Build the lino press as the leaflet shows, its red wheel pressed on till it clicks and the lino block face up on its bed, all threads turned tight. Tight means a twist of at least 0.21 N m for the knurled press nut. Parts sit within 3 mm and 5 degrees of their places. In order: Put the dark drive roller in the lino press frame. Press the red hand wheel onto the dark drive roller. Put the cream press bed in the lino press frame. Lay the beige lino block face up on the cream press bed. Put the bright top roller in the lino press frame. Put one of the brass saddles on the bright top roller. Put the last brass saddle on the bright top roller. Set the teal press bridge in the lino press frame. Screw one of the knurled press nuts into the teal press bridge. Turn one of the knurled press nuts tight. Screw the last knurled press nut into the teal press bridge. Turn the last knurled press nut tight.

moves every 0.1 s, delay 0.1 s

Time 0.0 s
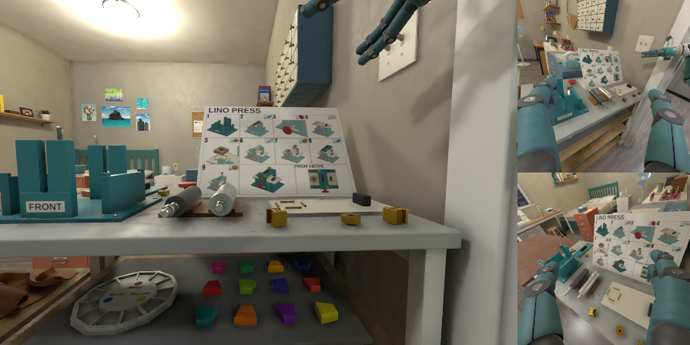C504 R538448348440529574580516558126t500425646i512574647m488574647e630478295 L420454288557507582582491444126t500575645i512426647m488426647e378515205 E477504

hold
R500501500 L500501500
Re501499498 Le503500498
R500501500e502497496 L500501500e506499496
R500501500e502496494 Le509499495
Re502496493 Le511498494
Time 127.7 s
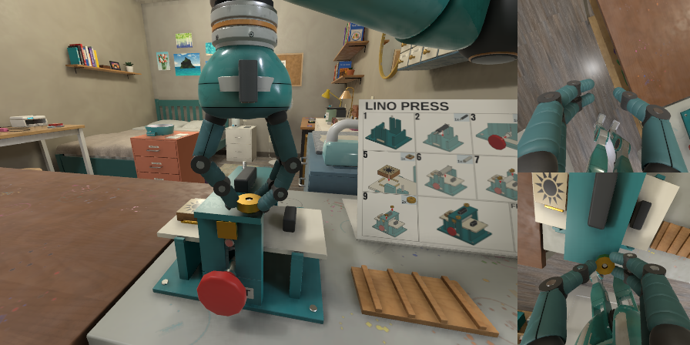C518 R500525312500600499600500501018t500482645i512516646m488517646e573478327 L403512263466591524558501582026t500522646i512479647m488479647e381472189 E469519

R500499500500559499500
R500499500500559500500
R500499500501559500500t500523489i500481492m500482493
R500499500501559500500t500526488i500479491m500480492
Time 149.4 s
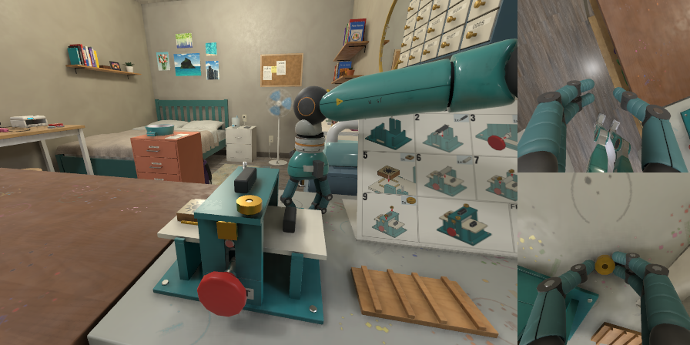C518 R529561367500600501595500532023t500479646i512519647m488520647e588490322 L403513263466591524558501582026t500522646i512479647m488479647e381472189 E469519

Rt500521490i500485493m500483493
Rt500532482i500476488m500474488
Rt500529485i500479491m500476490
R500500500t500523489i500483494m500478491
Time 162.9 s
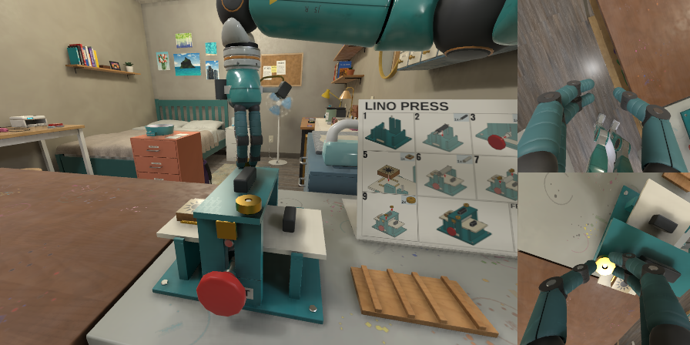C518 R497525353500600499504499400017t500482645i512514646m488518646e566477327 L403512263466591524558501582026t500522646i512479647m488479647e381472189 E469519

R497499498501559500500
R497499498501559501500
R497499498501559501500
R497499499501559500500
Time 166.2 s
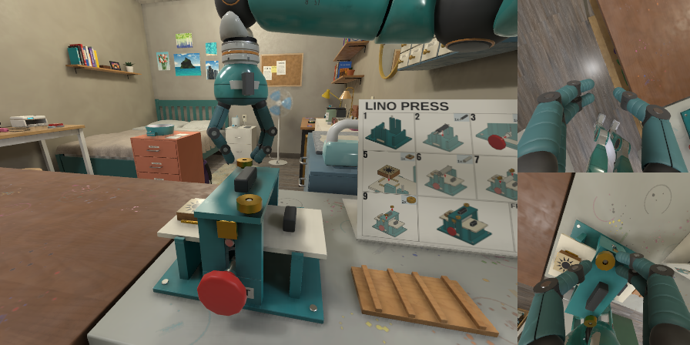C518 R496523352500600499583500555033t500474645i512525647m488525647e566474328 L403512263466591524558501582026t500522646i512479647m488479647e381472189 E469519

R501500500500441500500
R500499500500440500500
R500499500500440500500
R501500500499440500500
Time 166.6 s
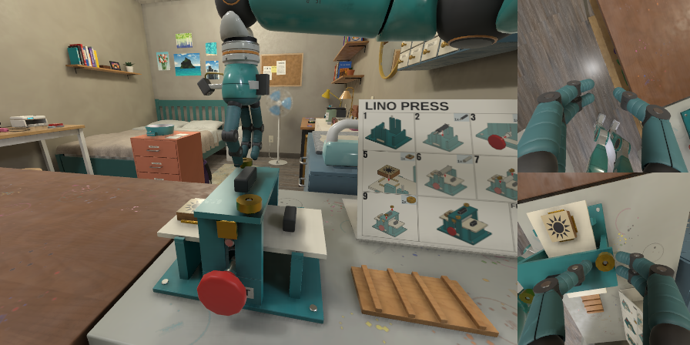C518 R496523352500600500510500599033t500474645i512525647m488525647e566473328 L403512263466591524558501582026t500522646i512479647m488479647e381472189 E469519

R501502500499441500500
R501502500500441500500
R501503500500440500500
R500504500500444500500
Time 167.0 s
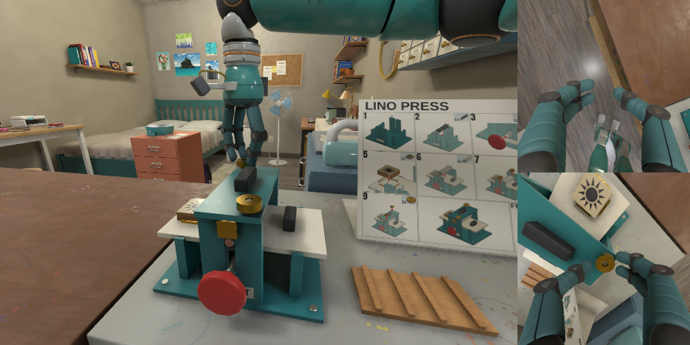C518 R496524352500600500438500578033t500474645i512525647m488525647e567473328 L403512263466591524558501582026t500522646i512479647m488479647e381472189 E469519

R500503500500465500500
R500501500500487500500
hold
hold
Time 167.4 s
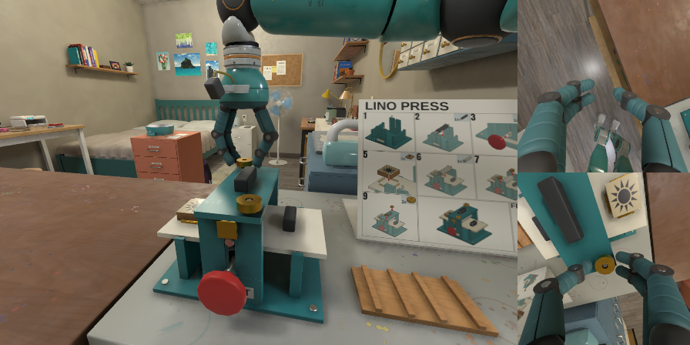C518 R496525352500600500411500545033t500474645i512525647m488525647e567473328 L403512263466591524558501582026t500522646i512479647m488479647e381472189 E469519

R500500500500503500500t500504500i500496500m500496500
R499500501500505499500i500495500m500495500
R499500501500507499500t500504500m500495500
R499500500500511500500t500504500i500495500m500495500
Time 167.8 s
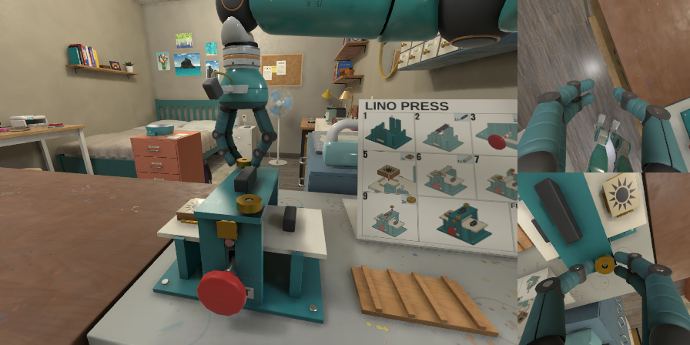C518 R496525352500600500413501550027t500478645i512522647m488522647e566473328 L403512263466591524558501582026t500522646i512479647m488479647e381472189 E469519

R500500499500529501500t500504500i500495500m500495500
R500500499500548500500t500499500i500495500m500499500
R500500500500557500500t500499500i500495500
R500500500500559500500t500511496i500492497m500490496
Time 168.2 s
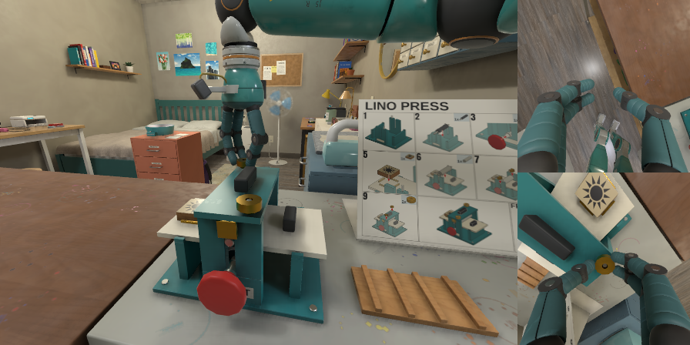C518 R496525352500600499449501586023t500479646i512518647m488520647e566474328 L403512263466591524558501582026t500522646i512479647m488479647e381472189 E469519

R501500500501559500500t500524490i500484493m500481493
R501500500501559499500t500532484i500477489m500474489
R501500500500560499500t500529485i500477489
R501500500500560500500t500529485i500476489m500474489
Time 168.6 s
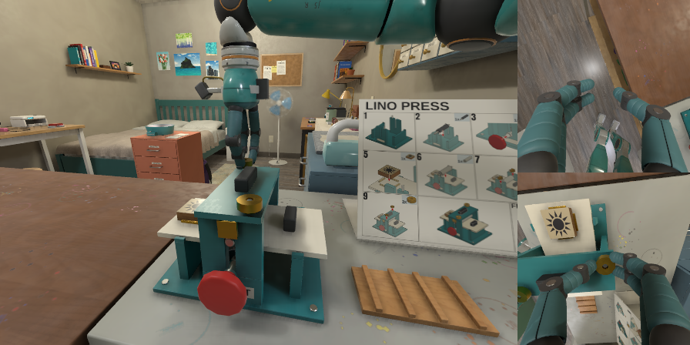C518 R496525352500600499534500594018t500482645i512516646m488519647e566474328 L403512263466591524558501582026t500522646i512479647m488479647e381472189 E469519

R501499499500559500500
R501499499500559500500t500528485
R501499499500559500500
R501499498500559499500
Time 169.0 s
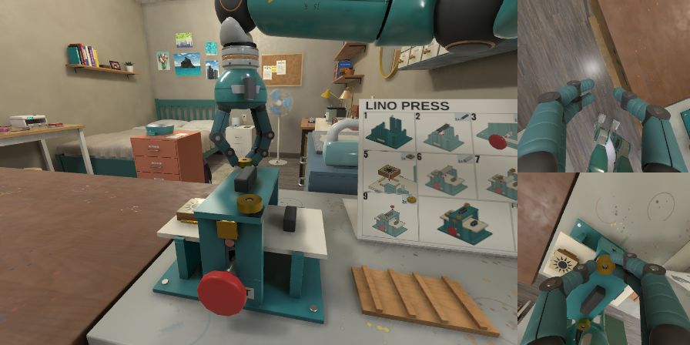C518 R496525353500600499594501533018t500482645i512516646m488518646e566475327 L403512263466591524558501582026t500522646i512479647m488479647e381472189 E469519

R500499498500559499500
R500499498500559500500e499506499
R500499497501559500500
R500499497501559500500
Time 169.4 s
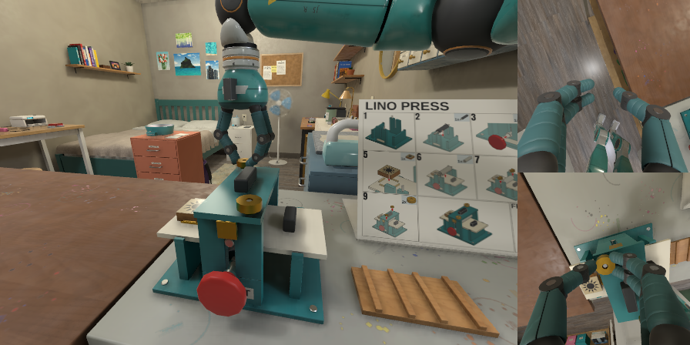C518 R496525353500600499586500449018t500482645i512516646m488518646e565477327 L403512263466591524558501582026t500522646i512479647m488479647e381472189 E469519

R499499497500559500500
R499499498500559500500
R499499498500559500500
R498499498500559500500
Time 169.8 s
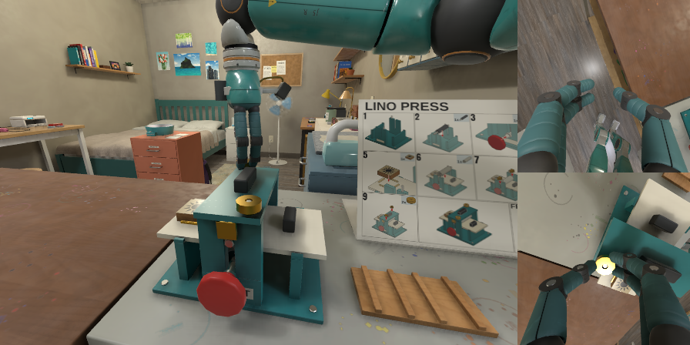C518 R496525353501600499515499401018t500482645i512515646m488518646e565478327 L403512263466591524558501582026t500522646i512479647m488479647e381472189 E469519

R498499498501559500500
R498499498501558500500
R498499498501559501500
R498499499501559501500
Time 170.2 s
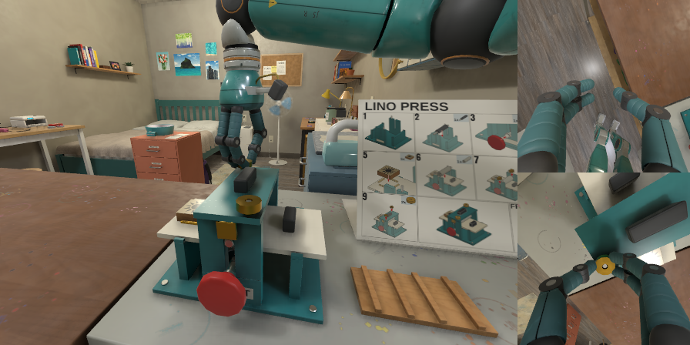C518 R497526353501600499434500425018t500482645i512515646m488518646e565479327 L403512263466591524558501582026t500522646i512479647m488479647e381472189 E469519

R498499499500559500500
R498499499500555500500
R498499500500535500500
hold
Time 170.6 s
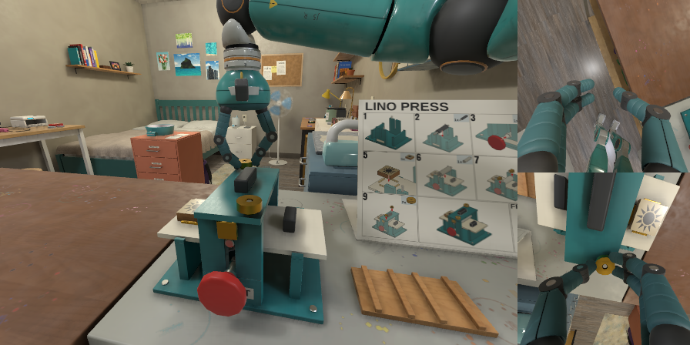C518 R497526352500600499400500497018t500482645i512515646m488518646e565481327 L403512263466591524558501582026t500522646i512479647m488479647e381472189 E469519

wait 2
Rt500516494i500488496m500487496
R499497500t500501500i500499500m500499500
R499497500501496500500t500499500i500501500m500501500
R500497500501489500500t500498500i500503500m500503500
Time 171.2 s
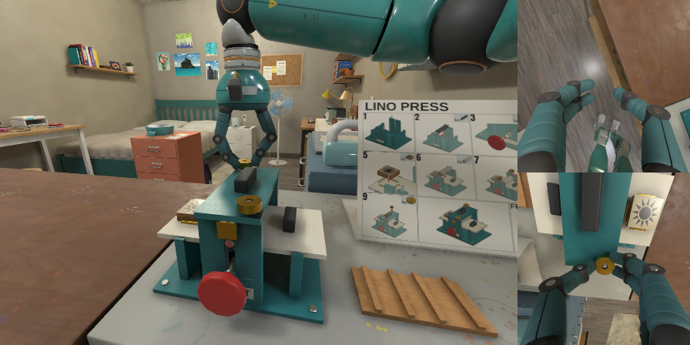C518 R497525352500600499400500501020t500480646i512516647m488519647e565481327 L403513263466591524558501582026t500522646i512479647m488479647e381472189 E469519

R500496501500471500500t500497499i500503499m500504499
R500496501499454500500t500495499i500507499m500506499
R500498500499446500500t500495500i500507500
R500500500499445500500t500497500m500503500
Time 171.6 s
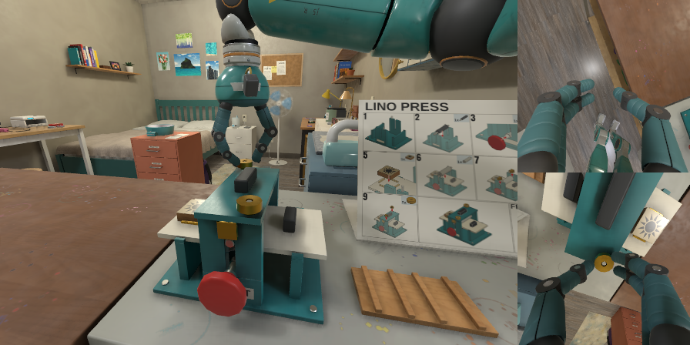C518 R496524353500600499412500453029t500476645i512521646m488523646e565479327 L403513263466591524558501582026t500522646i512479647m488479647e381472189 E469519

R500500501500445500500t500499501
R500500501500444500500
R500500500500444500500
R500500500499444500500
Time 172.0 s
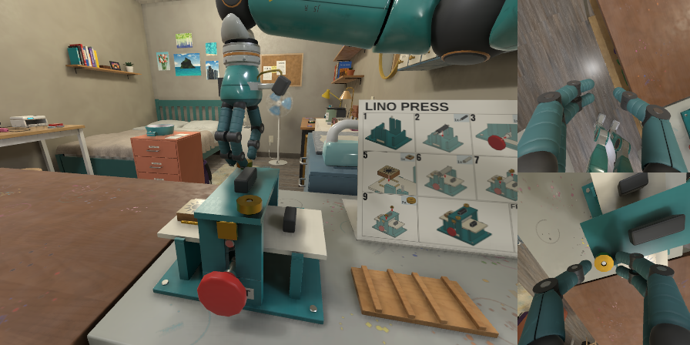C518 R496524353500600499465500406034t500474645i512525646m488525646e565478327 L403513263466591524558501582026t500522646i512479647m488479647e381472189 E469519

R500500500499444500500
R499500500500444500500
R499500500500445500500
R499500500499444500500
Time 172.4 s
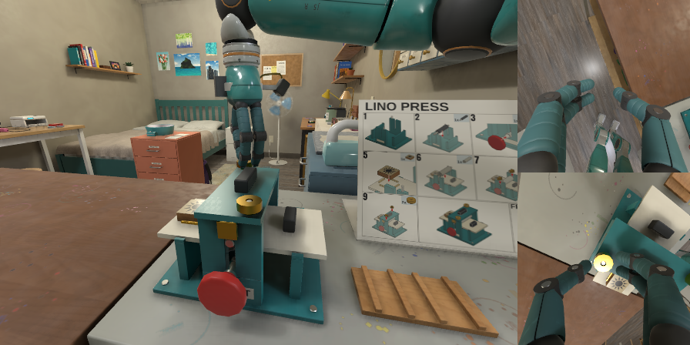C518 R496524353500600499545499411034t500474646i512525646m488525646e565477327 L403513263466591524558501582026t500522646i512479647m488479647e381472189 E469519

R500500499499445500500
R500500499499444501500
R500499499500444501500
R500499500500445500500
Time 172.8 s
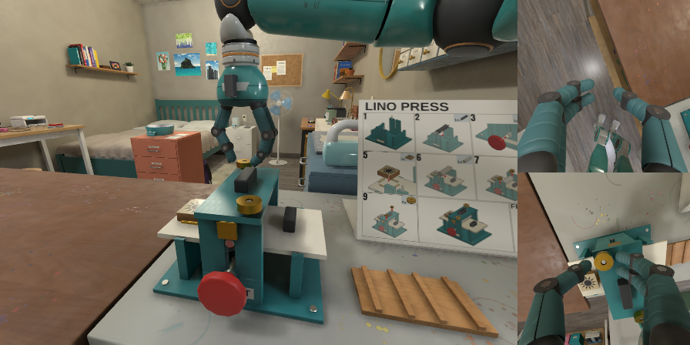C518 R496524352500600499596500473034t500474646i512525646m488525646e566476327 L403513263466591524558501582026t500522646i512479647m488479647e381472189 E469519

R500500500500444500500
R500500499499444500500
R501500499499445500500
R501500500500445500500
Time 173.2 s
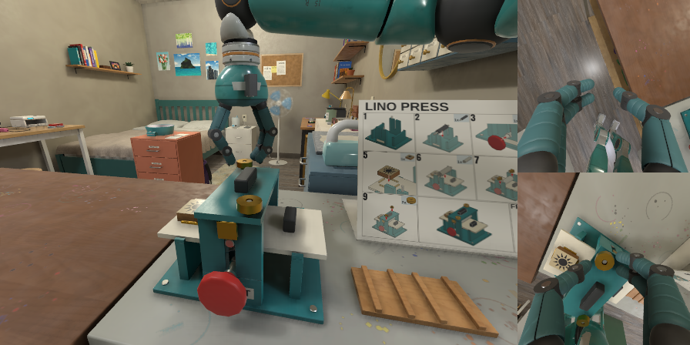C518 R496524352500600499585500553034t500474646i512525646m488525646e566475327 L403513263466591524558501582026t500522646i512479647m488479647e381472189 E469519

R500500500500444500500
R500500500499444500500
R501501500499444500500
R501502500500445501500
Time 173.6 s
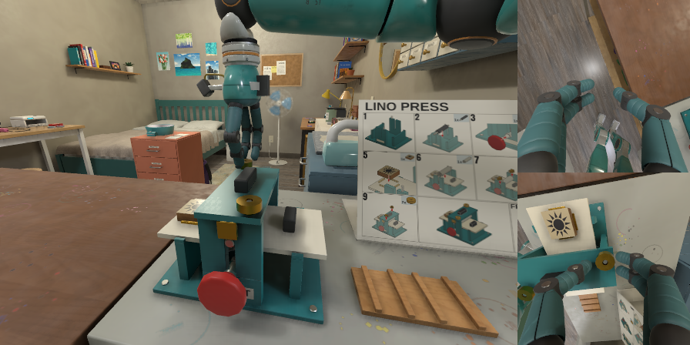C518 R496524352500600499518501598034t500474646i512525646m488525646e566474327 L403513263466591524558501582026t500522646i512479647m488479647e381472189 E469519

R501503500500445501500
R501504500499448500500
R500503500499467499500
hold
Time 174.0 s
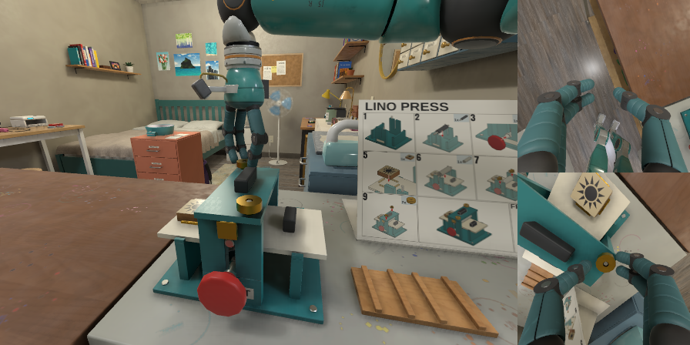C518 R497525352500600499441501581034t500474646i512525646m488525646e567474327 L403512263466591524558501582026t500522646i512479647m488479647e381472189 E469519

hold
hold
R500500500501502501500t500506500i500495500m500496500
R500500500501505501500
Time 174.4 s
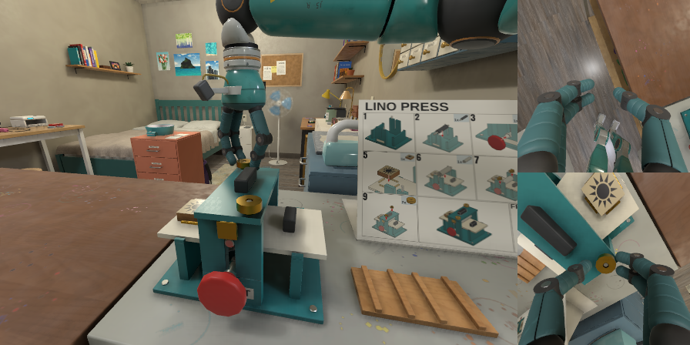C518 R497525352500600499433501575034t500474646i512525646m488525646e566474327 L403513263466591524558501582026t500522646i512479647m488479647e381472189 E469519

R500500500500507501500t500506500m500496500
R500500500500511501500t500506500i500495500m500496500
R500500500500528500500t500506500i500495500m500496500
R500500500500546500500t500501500i500500499m500496501
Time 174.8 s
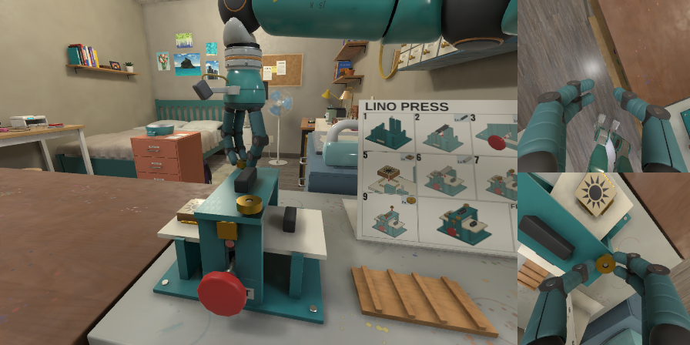C518 R497525352499600500446500584023t500480646i512520647m488521646e567474327 L403513263466591524558501582026t500522646i512479647m488479647e381472189 E469519

R499500500500555500500t500507497i500495498m500497499
R499501500500557500500t500519492i500486495m500488496
R499500500500557500500t500529485i500477491m500479491
R500500501500557500500t500531483i500475490m500477490
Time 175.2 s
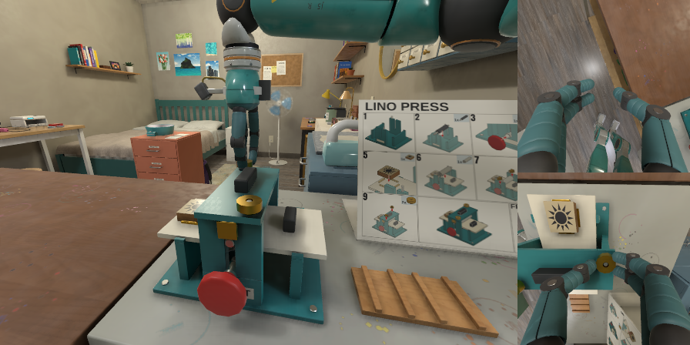C518 R496525352499600500534500594020t500482646i512519646m488519646e567475327 L403513263466591524558501582026t500522646i512479647m488479647e381472189 E469519

R500500501500557500500t500531483m500477490
R500499501500557500500i500475490
R501499501500557500500e500505500
R501499501501557500500t500528486i500477491m500481492
